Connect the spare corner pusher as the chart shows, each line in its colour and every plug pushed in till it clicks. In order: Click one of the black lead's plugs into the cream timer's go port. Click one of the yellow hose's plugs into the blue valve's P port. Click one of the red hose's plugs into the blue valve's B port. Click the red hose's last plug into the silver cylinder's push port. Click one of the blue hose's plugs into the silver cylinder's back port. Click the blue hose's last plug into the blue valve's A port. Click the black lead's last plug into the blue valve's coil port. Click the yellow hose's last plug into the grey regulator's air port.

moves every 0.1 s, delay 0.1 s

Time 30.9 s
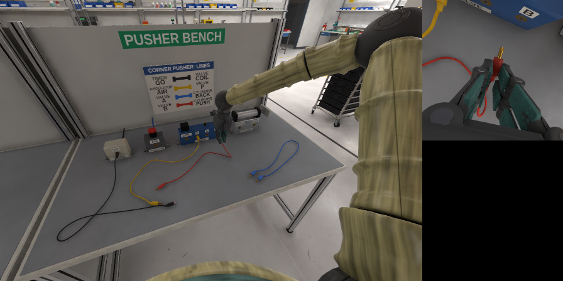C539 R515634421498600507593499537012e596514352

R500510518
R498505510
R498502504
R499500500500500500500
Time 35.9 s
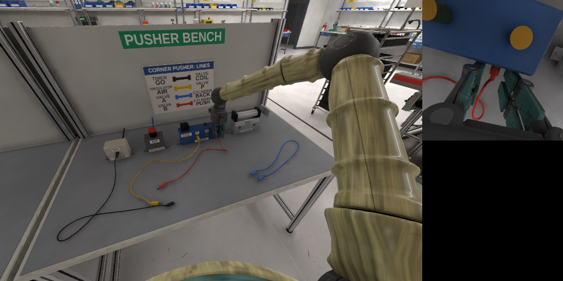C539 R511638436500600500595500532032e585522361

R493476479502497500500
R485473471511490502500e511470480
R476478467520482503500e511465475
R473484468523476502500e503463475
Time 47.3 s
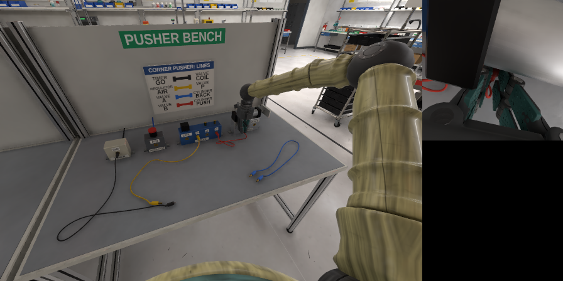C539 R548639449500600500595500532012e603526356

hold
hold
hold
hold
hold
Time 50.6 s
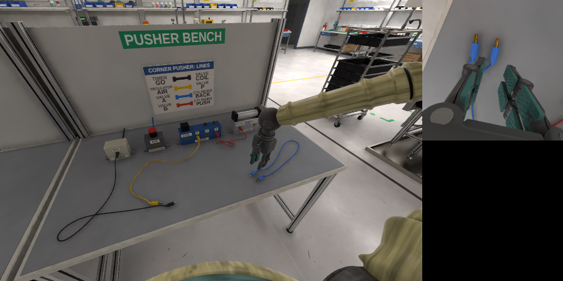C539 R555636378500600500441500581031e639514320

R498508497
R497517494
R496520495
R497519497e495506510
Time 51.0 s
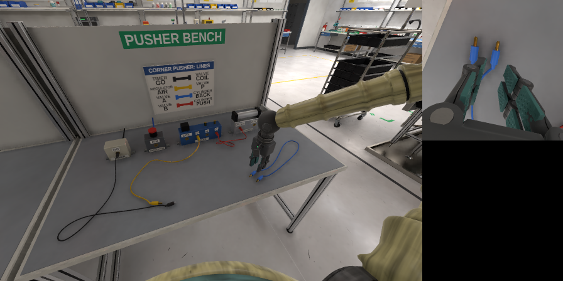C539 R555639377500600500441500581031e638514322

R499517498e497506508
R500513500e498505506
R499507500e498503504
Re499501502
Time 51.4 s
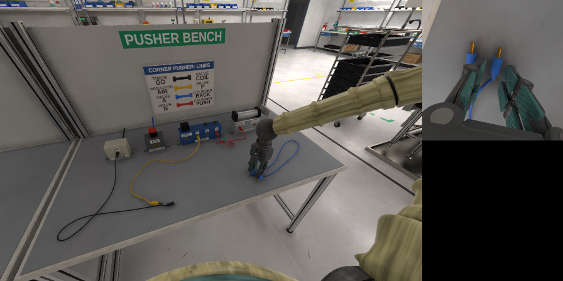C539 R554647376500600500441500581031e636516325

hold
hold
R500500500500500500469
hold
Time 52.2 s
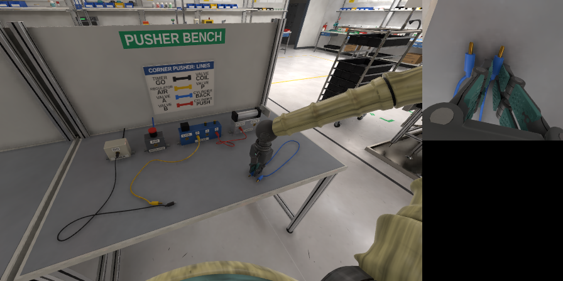C539 R554647376500600500441500581012e636516326

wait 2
R501483503502502500500
R503468508504505500500e508488481
R507463517512513500500e509485476
R511467527520523501500
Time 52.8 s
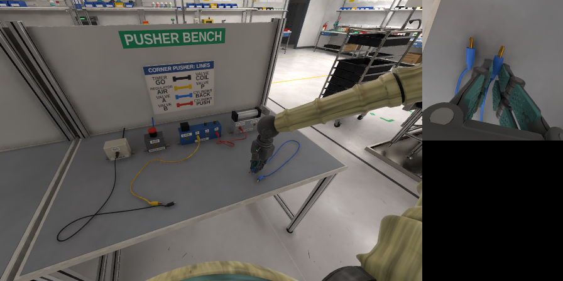C539 R555640377500600503444497583012e638514321

R513474533523528504500e505485478
R513480536522529507500e506495486
R516486541515532509500e506503496
R518489546509534511500e504508504
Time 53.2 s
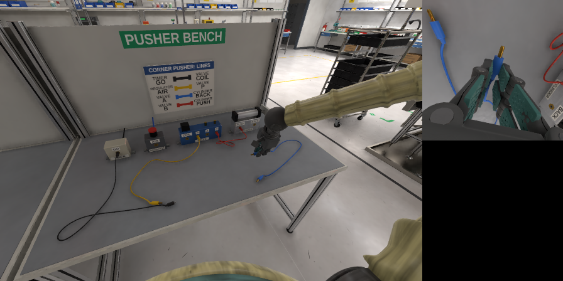C539 R560628391502594533480468593012e641508313

R518494547505535513500e502511509
R519497547504535514500e499512513
R518500548504534514500e496512516
R517504548502534514500e493512520
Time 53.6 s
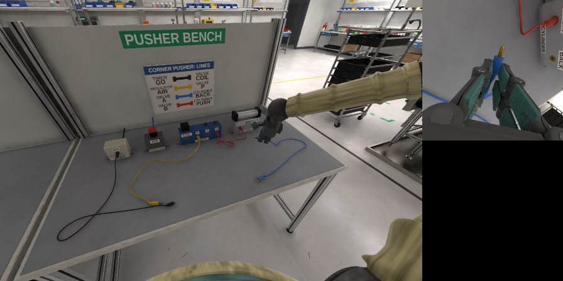C539 R569625412505591540535461585012e642513316

R515508544495533514500e487512526
R514511540487531513500e482514531
R511513536481528510500e476517537
R507514532479525508500e471520541
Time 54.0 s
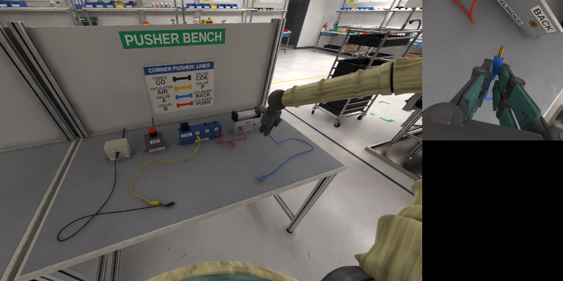C539 R576629431505595530579478558012e636518327

R502516531482520506500e469521540
R500517528487513503500
R498514522494507501500
R496509516
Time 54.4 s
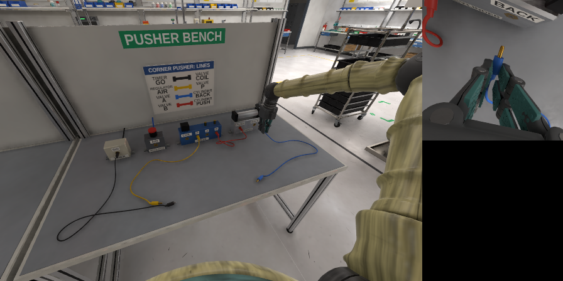C539 R578636445501600502594499534012e623527344

R497503508501500500500
hold
R500499499
hold
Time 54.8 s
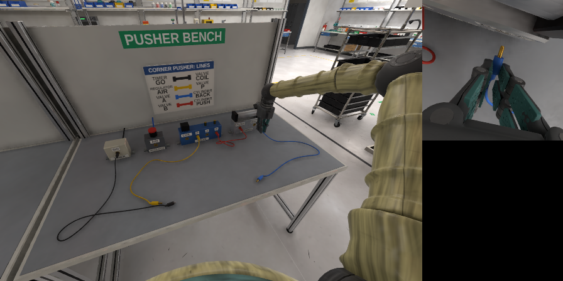C539 R577638450500600501595500532012e619530348

R499499500
R495499502
R492499504500501500500
R493499505
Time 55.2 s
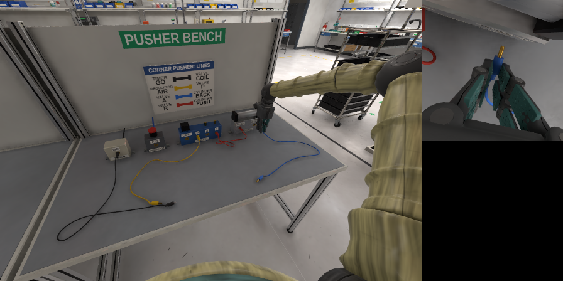C539 R576638450500600501595500532012e618530349

R495499505
R497499505
R498499505
R498500506
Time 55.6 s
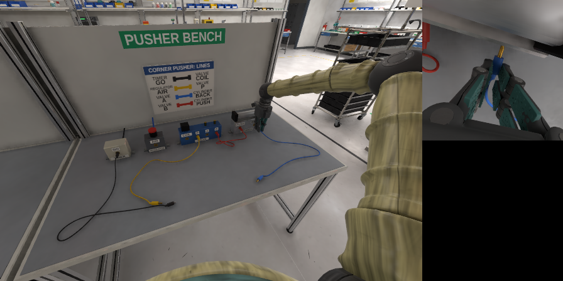C539 R574638453500600501595500531012e616530351

R497500506
R498499504501500500500
hold
hold
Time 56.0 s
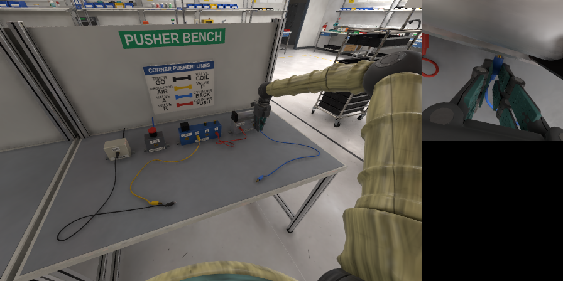C539 R574638455500600500595500531012e614531352

R498499505
R497499507
R496499509502500500500
R496499509e499504502
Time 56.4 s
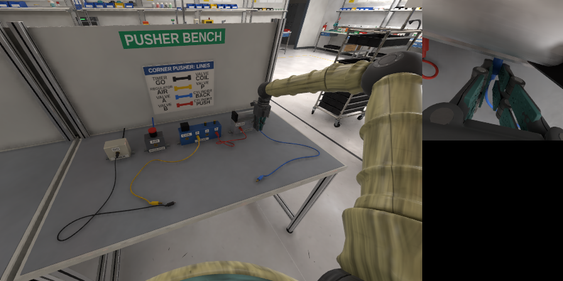C539 R573638456500600500595500531012e613531353

R496499511503500501500
R496499512
R496499510
hold
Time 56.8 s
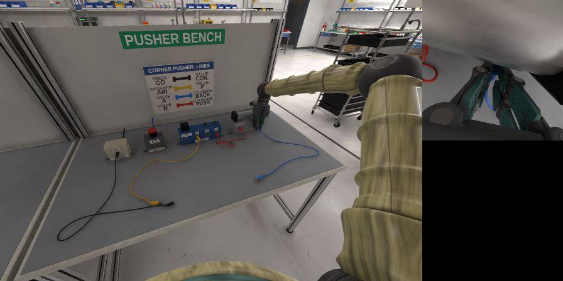C539 R573638458500600501595500532012e613533354

R497499509
R496499509
hold
R498499505502500500500
R499499501501500500500
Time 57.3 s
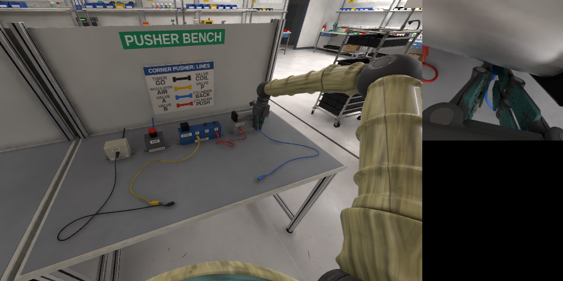C539 R573638458500600500595500531012e612533355

R500499499
R500499498
R499499498
R499499498500500500500
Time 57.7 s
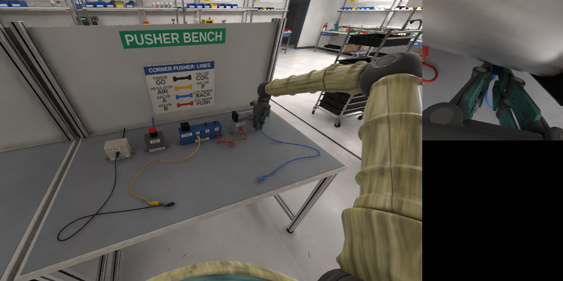C539 R573638457500600501595499531012e613532353

R500499498
hold
R500499499 B500500500
hold
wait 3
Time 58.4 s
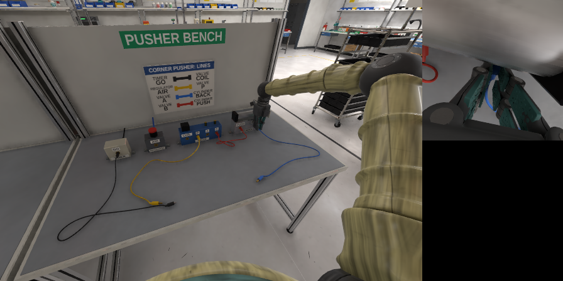C539 R573638457500600501595499531012e613532353

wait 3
R500499499500500500519
hold
hold
R499499500
hold
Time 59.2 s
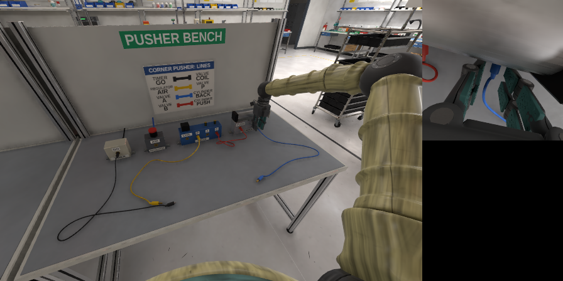C539 R574638457500600501595500531031e613532353

hold
R500497498
R500486488501499500500
R501475477503497499500e521481478
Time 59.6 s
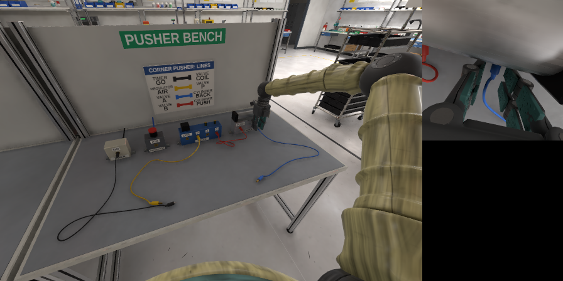C539 R573638456500600501595500531032e613532353

R500472467511489497500e542486464
R498478462519481495500e555493454
R496484460522475493500e550493453
R493488461521472490500e540492457
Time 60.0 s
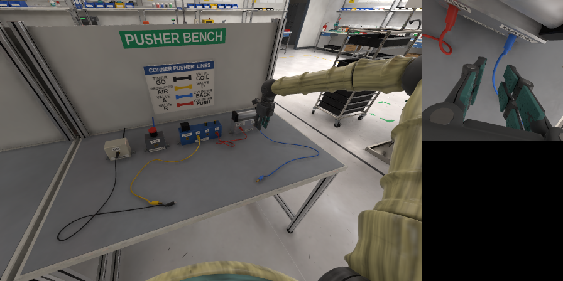C539 R573628444503598517588489545032e630526338

R491492456515469488500
R491494451507467486500e526500469
R492497449500466485500e525507473
R492499448497466484500e521507477
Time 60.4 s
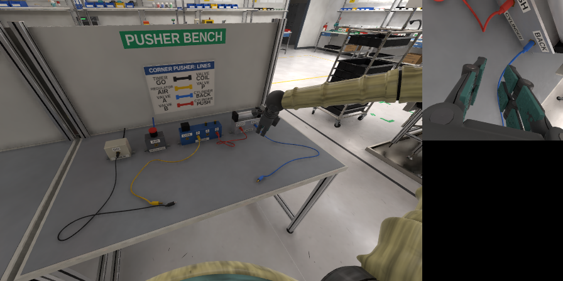C539 R570624424504591542555463575032e645524321

R492501448496466484500e517504479
R491503448495466485500
R492505449491466487500
R493507452486467488500e504496490
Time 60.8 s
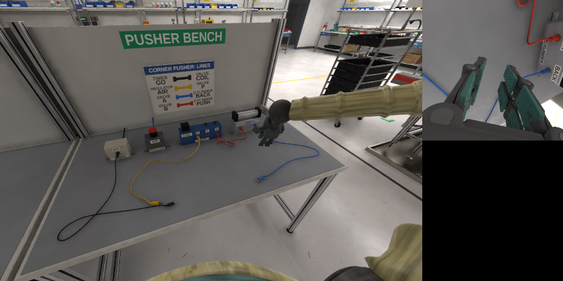C539 R566624401503592540501460592032e653526311

R493509456480470491500e499497499
R494511459476473495500
R494513464478478498500
R495515468483484499500
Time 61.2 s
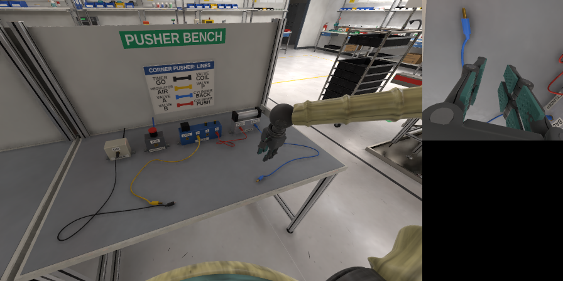C539 R563628381501599517454486588032e654525308

R497516477489491499500e498506508
R498515487495497500500e500507506
R499510495
hold
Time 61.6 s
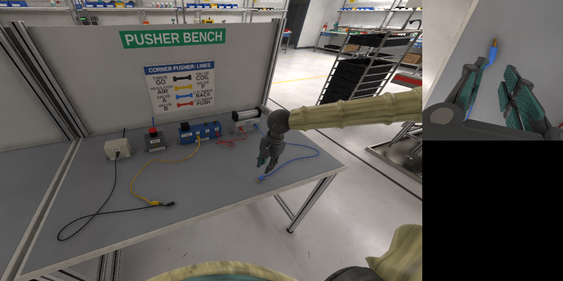C539 R561634370500600501441500581032e654527311

hold
hold
R499507498
R499516496
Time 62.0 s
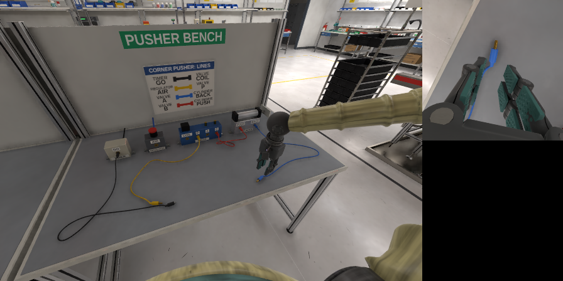C539 R561635370500600500441500581032e653527312

R499521496
R499521497e498507508
R500517498e498507507
R500512499e499504505
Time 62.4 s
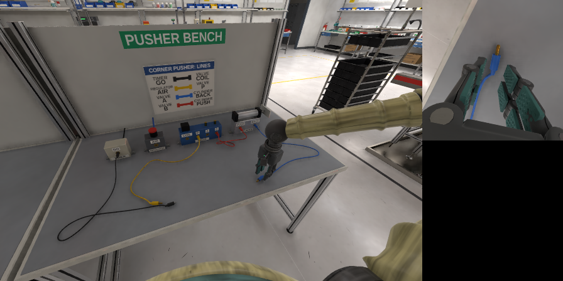C539 R561644369500600500441500581032e652529315

R499506500e499502503
R499502500
R500500500
R500500500500499500469
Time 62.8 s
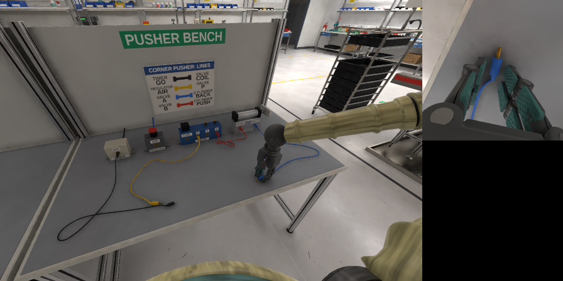C539 R561647368500600500441500581032e652530316

hold
hold
hold
hold
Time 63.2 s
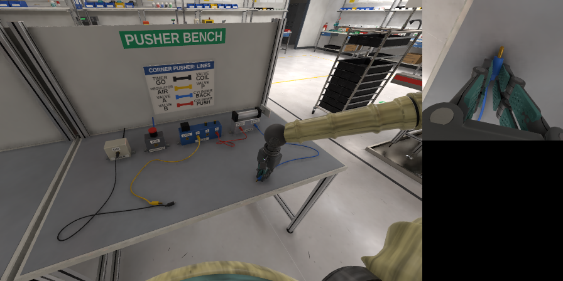C539 R561647369500600500440500580013e652530316

hold
R496483502501502500500
R492467505504505500500e500487491
R484462512512514501500e496482492
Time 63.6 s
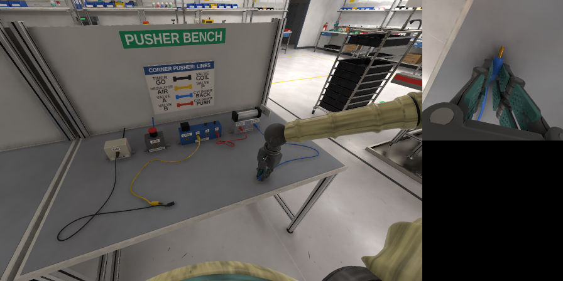C539 R560645369500600501441499581012e651529315

R476467519519523503500e489478498
R472475523521526506500e490489505
R470482525520526509500e491496511
R468487527514529512500e481495521
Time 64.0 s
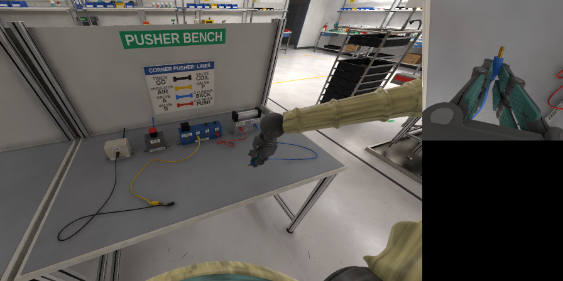C539 R551630377500597525468477592012e649522315

R462489530507532516500e473492528
R458493532502533518500e468493532
R458497533500533518500e466496533
R459501534499534518500e465500533
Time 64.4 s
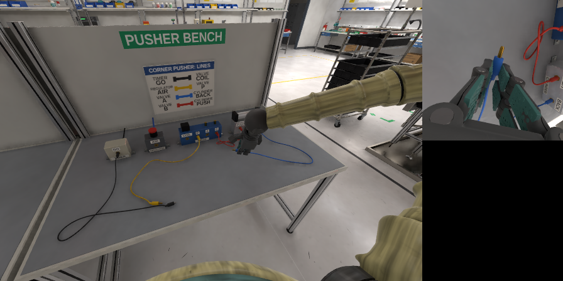C539 R536626390496592538519463591012e637518326

R460503534498534518500e465503532
R462507533493533515500e462504533
R465510530486532511500e458506534
R469513528480529506500e455509534
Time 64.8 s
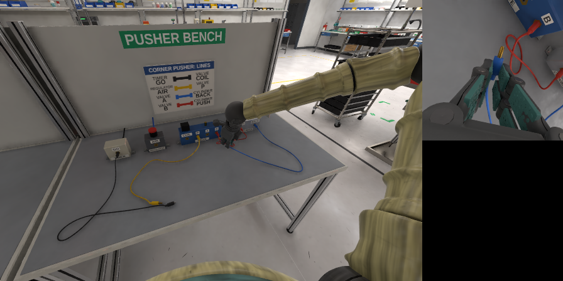C539 R518627405494593536569478569012e620518341

R473515526477527503500e454514534
R477516525480522500500e457518531
R480517524485515498500e460519527
R485515521492508499500e471516519
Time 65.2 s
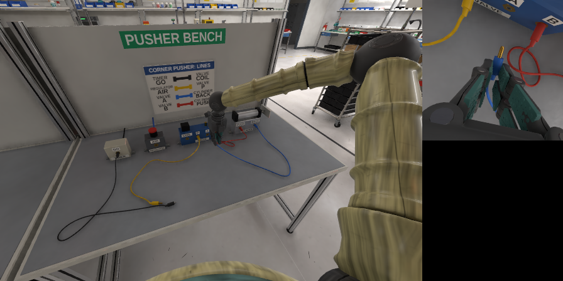C539 R506633417499600507592499539012e600524356

R491511516e483510511
R496505509e493505505
R499501503501500500500e498502502
R500500500
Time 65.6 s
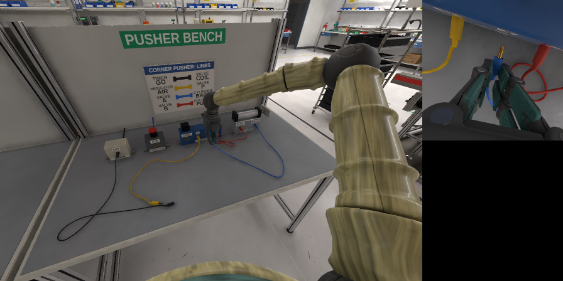C539 R502639424500600500595500532012e591529362

hold
hold
R497499501
R493499504500501500500
R493499505
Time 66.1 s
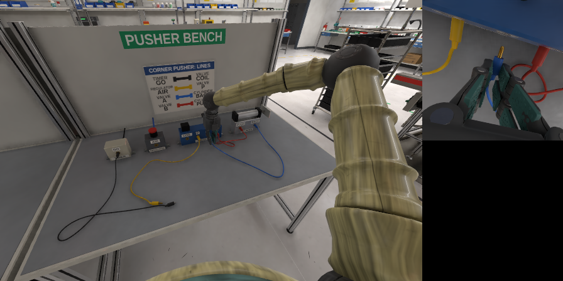C539 R501639425500600500595500532012e590529362

R496499505
R498499505
R498499506
R497500506
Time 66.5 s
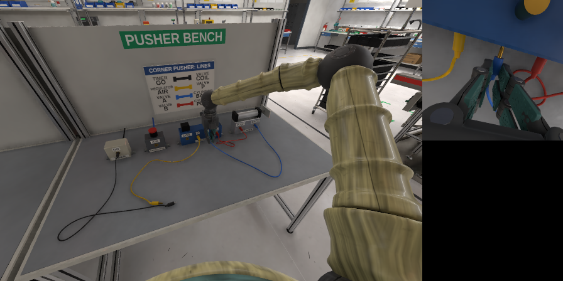C539 R499639427500600500595500531012e588529363

R497500506
R498499504501500500500
hold
hold
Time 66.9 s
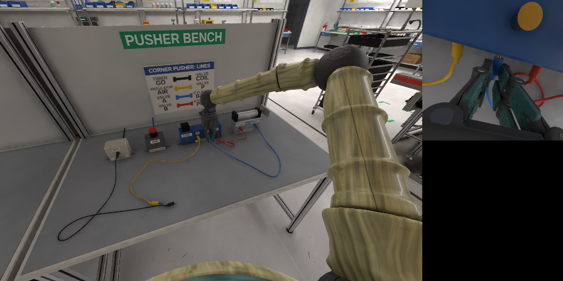C539 R499639429500600500595500531012e586530364

R498499506
R497499508
R496499510502500501500
R496499510
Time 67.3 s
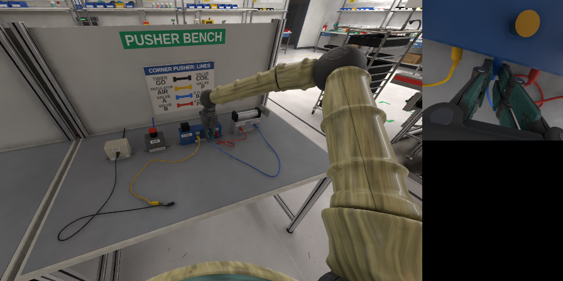C539 R498639430500600500595500531012e585530365

R496499512503500501500e499504502
R495500514
hold
hold
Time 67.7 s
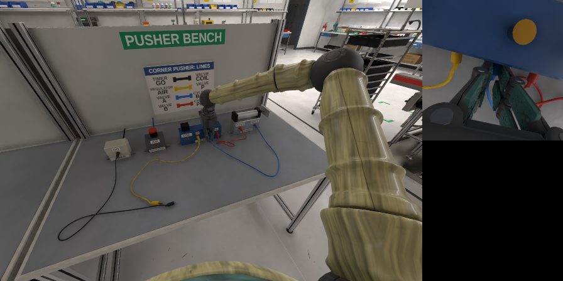C539 R498639432500600500595500530012e584532366

R497499509
hold
hold
R498499505502500501500
R499499501501500501500
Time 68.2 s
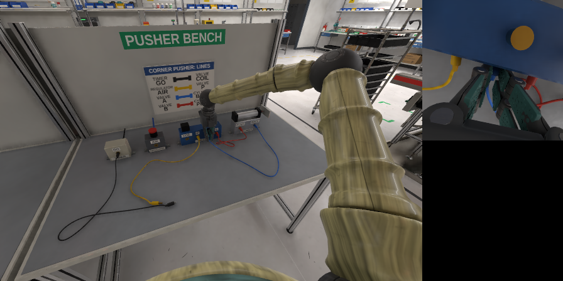C539 R498639432501600500595500531012e584532366

R500499499
R500499498
R500499497
R500499497500500500500
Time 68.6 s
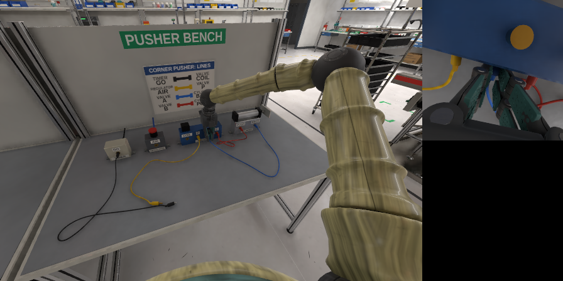C539 R498639431500600500595500531012e585531365

hold
hold
R500499499500500500500
hold
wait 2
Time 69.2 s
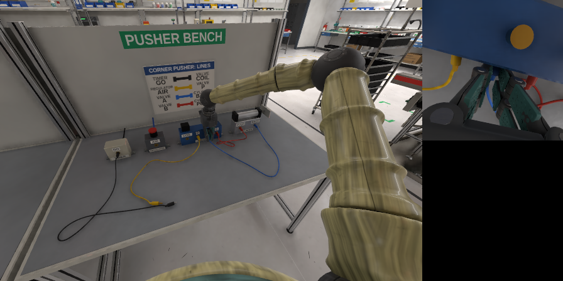C539 R498639431500600500595500531012e585531365

R500499499
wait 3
R500499499500500500519
hold
hold
R500500500
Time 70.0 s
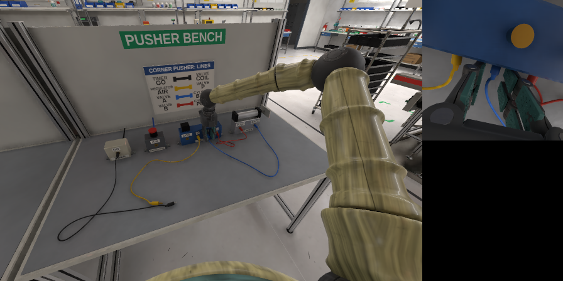C539 R498639431500600500595500531032e585531365

hold
hold
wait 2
Re490488498
Re481477495
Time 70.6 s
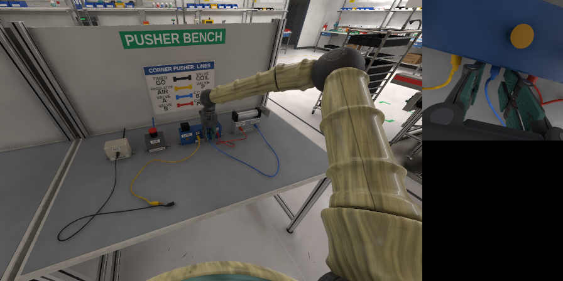C539 R498639431500600500595500530031e585531365

R498499499e477474494
Re476476494
Re476477494
Re475478493
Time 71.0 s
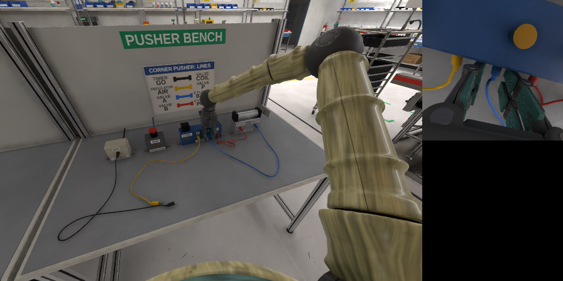C539 R498639431500600500595500530031e576520362

R499496497500500500503e477479492
R498485488500500500503
R497476477503502500500
R490475466512509504500
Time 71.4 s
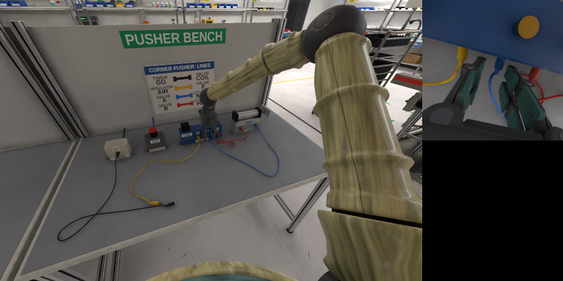C539 R498635428500600501595500530034e569511358

R484479461518515508500
R483485464517516510500
R486492471514515510500e462456462
R488496475512514511500e452463463
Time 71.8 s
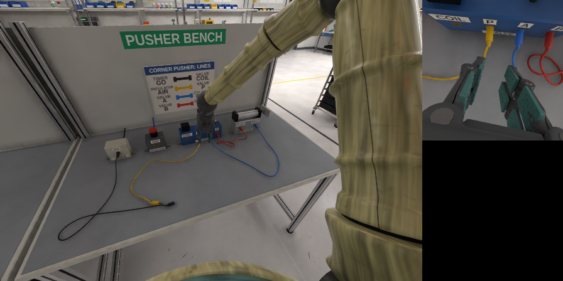C539 R492627413491596526599507510034e561488342

R485495466506519512500e441465458
R478493453499526514500
R474495446495529515500
R475498446492529515500
